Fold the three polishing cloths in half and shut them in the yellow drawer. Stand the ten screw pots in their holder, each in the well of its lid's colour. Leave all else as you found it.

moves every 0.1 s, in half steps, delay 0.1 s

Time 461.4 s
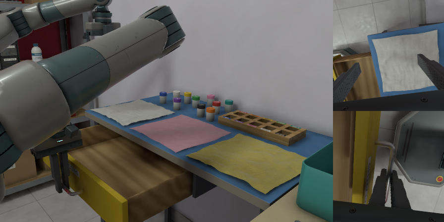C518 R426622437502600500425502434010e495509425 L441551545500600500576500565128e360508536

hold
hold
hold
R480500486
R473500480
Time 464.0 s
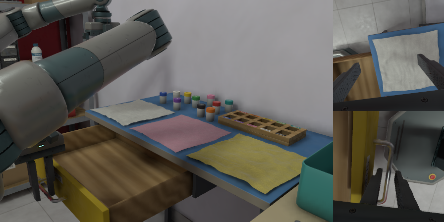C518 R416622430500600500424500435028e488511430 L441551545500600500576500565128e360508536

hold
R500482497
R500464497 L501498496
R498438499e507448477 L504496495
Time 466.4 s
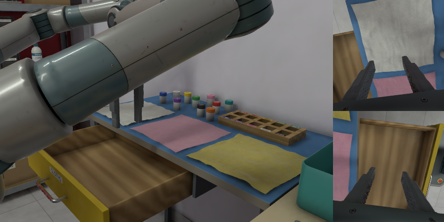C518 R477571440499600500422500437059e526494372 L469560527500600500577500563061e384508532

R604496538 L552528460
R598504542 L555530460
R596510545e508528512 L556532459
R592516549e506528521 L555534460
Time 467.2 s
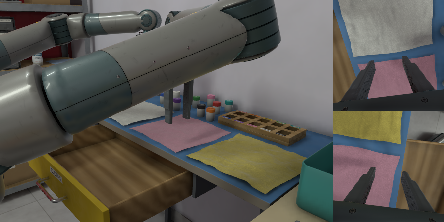C518 R514575457499600500422499437059e530505374 L489573512500600500578501563061e405513525

R582528554 L549536463
R572524545 L541530470
R554516535 L531522476
R530508520 L517512486
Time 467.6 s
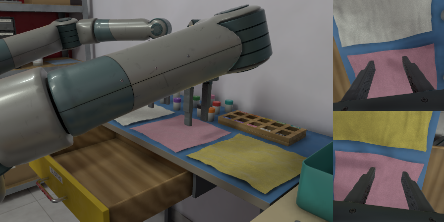C518 R527579466499600500422499437059e529510380 L497579507499600500578501562061e413516521

hold
R500498503
hold
hold
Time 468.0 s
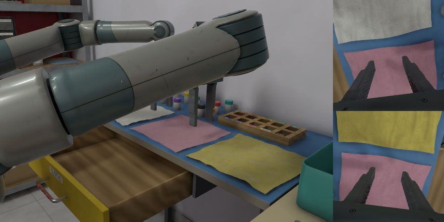C518 R529580467500600500422500437059e529511381 L498580506500600500578500563061e414517521

hold
hold
hold
R497498500
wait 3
R498506499 L498506499
R500514500 L498516499
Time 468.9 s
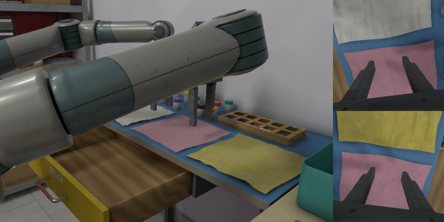C518 R529580467500600501422500437059e529511381 L498580506500600500578500562061e414517521

R501528498 L498530499
R503538500 L500540500
R501546498 L500544500e507522501
R501546498 L500544500
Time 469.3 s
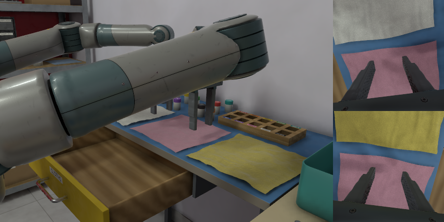C518 R529585467500600500422500437059e530515382 L498585506500600500578500562061e414520521

R501538498e502520510 L498538499
R501528498 L497528497
R500516500 L498516499
R498506499
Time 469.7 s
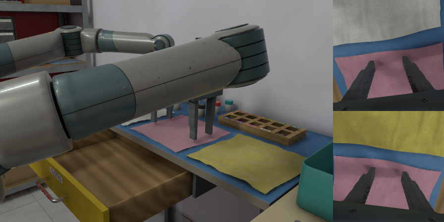C518 R530592467500600500422500437059e531517382 L498592506500600500578500562061e414523522

hold
L498498499
hold
R498498499
R498500499 L498500499
R498504499 L498502499
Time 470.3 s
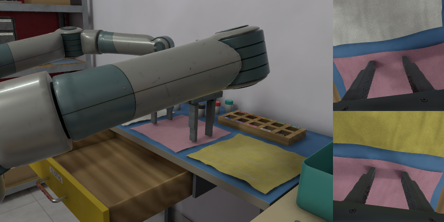C518 R530593467500600501422500437059e531517382 L498593507500600500578500562061e414523522

L498504499
hold
hold
hold
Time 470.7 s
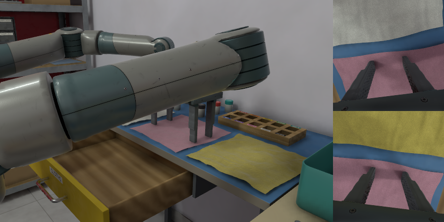C518 R530593467500600501422500437059e531518382 L498593506500600500578500562061e414523522

R498500499 L497500500
R498502499 L497502500
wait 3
R498500499 L498500499
R498502499 L498502499
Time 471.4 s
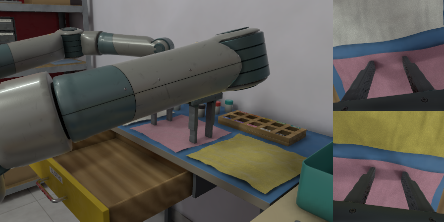C518 R530594467500600501422500437059e531518382 L498594507500600500578500562061e414524522

hold
hold
R498500499
L498498499500500500497
hold
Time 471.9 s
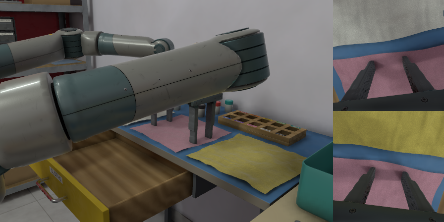C518 R530594467500600501422500437059e531518382 L498594507500600500578500562061e414524522

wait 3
R498500499 L498500499
L498502499
R498502499
hold
hold
L498504499
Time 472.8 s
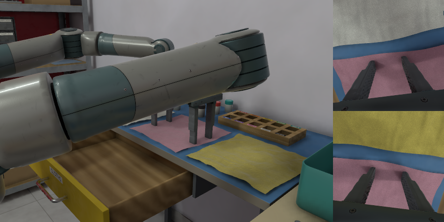C518 R530595467500600500422500437059e531518382 L498595507500600500578500563058e414524522

R498504499
L497506497
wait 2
R498504499500500500493 L498504499500500500493
R498504499500500500490 L498504499500500500490
R500502500500500500490 L498504499500500500490
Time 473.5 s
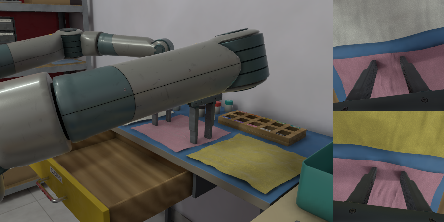C518 R529595467500600500422500437049e531519382 L498595507500600500578500562049e414524522

hold
hold
hold
R498502499500500500492 L498504499500500500493
hold
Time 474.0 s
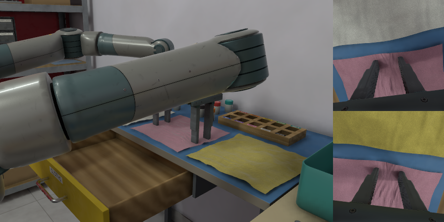C518 R529595467500600500422500437036e531519382 L498595507500600500578500562037e414524522

hold
hold
R498502499500500500490 L498504499500500500490
R498502499500500500490
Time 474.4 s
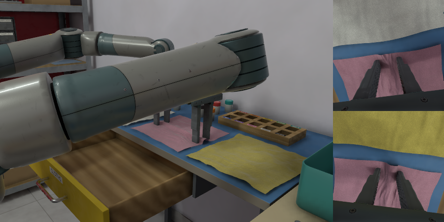C518 R529595467500600500422500437027e531519382 L498595507500600500578500562028e414524522

hold
hold
R498502499500500500493 L498504499500500500492
hold
hold
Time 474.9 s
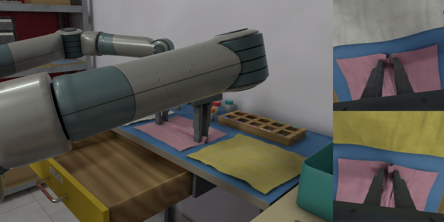C518 R529595467500600500422500437020e531519382 L498595507500600500578500562021e414524522

hold
R500502500500500500491 L498504499500500500490
hold
hold
hold
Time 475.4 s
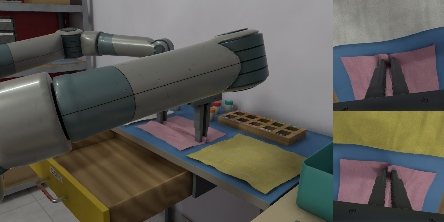C518 R529595467500600500422500437011e531519382 L498595506500600501578499562012e414524522

R500502497500500500494 L497504500499500502494
R500502497500500500494 L497504500499500502494
L497504500
hold
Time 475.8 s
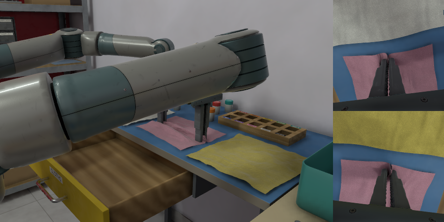C518 R529595467500600500422500437008e531519382 L498595506500600500578500562004e414524522

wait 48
R500494497 L497496500
R500484497 L496486499
R498468496 L494470498
R495454496 L493456496
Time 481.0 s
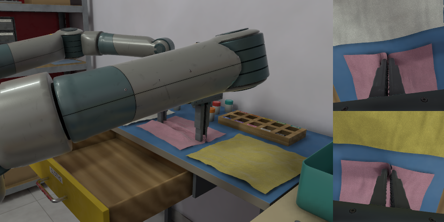C518 R530594467500600500422500437008e531518382 L498594506500600500578501562003e414524522

R495446496e492472504 L494446498
R495446496 L494444498
R497448495 L494446498
R497448495 L495448496e499468492
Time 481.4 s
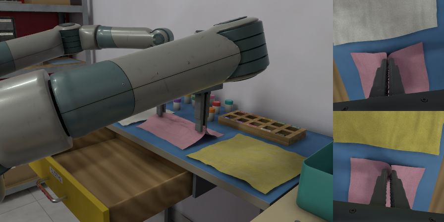C518 R529584467500600500422500437008e530512381 L497584506500600500578500562003e413519521

R497448495 L495446496e499470492
R495446496 L495446496e503472490
R495446496 L494446495e502478491
R495446496 L493448496e502478491
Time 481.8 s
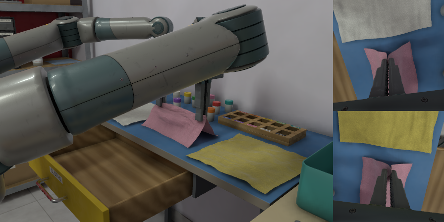C518 R529575466500600500422500437008e529508381 L497575505500600500578500562003e413513520

R497446497 L494448498e503476490
R497448497 L495448496
R497456497 L495456496
R497466495 L495466496
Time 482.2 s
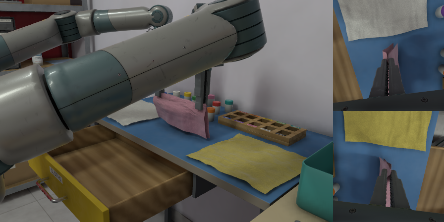C518 R528566466500600500422500437008e527504381 L496566505500600500578500562003e413509519

R498478496 L497480497
hold
L497496500
L497498500
